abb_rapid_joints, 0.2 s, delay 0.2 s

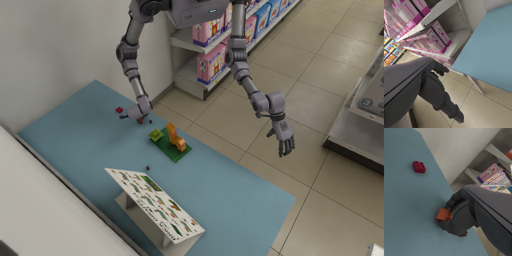R joints -28 23 94 37 -101 -160, 71 -401 16, -2 1 -100, -94 35 3, 25, tips 15 27 124, 22 67 125, 5 67 125, -12 40 58, -27 38 53. L joints 24 -15 65 -18 -54 8, 621 140 163, 0 0 -100, -100 0 0, 96, tips 15 12 123, 26 -105 124, 5 -106 125, -16 -106 122, -40 -102 103. Torso joints 608. Base. Camera 1068 -439 1121, -58 21 -79, 39 92 -4
T_ROB_R: MoveAbsJ [-28.5,23.5,93.5,36.7,-100.9,-159.9], vmax, fine, tool0;
T_ROB_R: g_MoveTo 25.3;
T_ROB_R: Set_thumb [14.7,26.6,123.9];
T_ROB_R: Set_index [22.3,66.9,125.2];
T_ROB_R: Set_middle [5.0,67.0,125.2];
T_ROB_R: Set_ring [-11.5,40.5,58.2];
T_ROB_R: Set_little [-27.3,38.4,53.2];
T_ROB_L: MoveAbsJ [24.2,-15.1,65.4,-18.4,-53.6,7.7], vmax, fine, tool0;
T_ROB_L: g_MoveTo 96.0;
T_ROB_L: Set_thumb [15.0,12.0,123.1];
T_ROB_L: Set_index [25.9,-105.4,124.4];
T_ROB_L: Set_middle [5.0,-106.2,125.3];
T_ROB_L: Set_ring [-16.1,-106.3,121.7];
T_ROB_L: Set_little [-39.7,-102.0,103.2];
Set_torso [608.5];
Set_base [0.0,0.0,0.0];

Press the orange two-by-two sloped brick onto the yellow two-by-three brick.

T_ROB_R: MoveAbsJ [-30.2,25.2,97.6,38.8,-102.3,-157.7], vmax, fine, tool0;
T_ROB_R: g_MoveTo 10.7;
T_ROB_R: Set_thumb [17.9,51.4,115.4];
T_ROB_R: Set_index [21.3,54.0,121.2];
T_ROB_R: Set_middle [5.0,53.4,120.3];
T_ROB_R: Set_ring [-11.6,42.1,56.1];
T_ROB_R: Set_little [-27.3,39.1,51.5];
Set_base [0.0,0.2,0.0];
